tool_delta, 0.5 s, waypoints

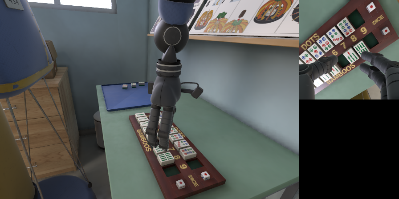R 50 267 360, 1 100 -1, -36 0 -93, 51, tips 0 -37 177, 15 36 178, -15 36 178. Camera 1141, 1 40 92, 100 -3 0

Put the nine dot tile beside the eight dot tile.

R370345498501499485501t500500500i500501500m500500500
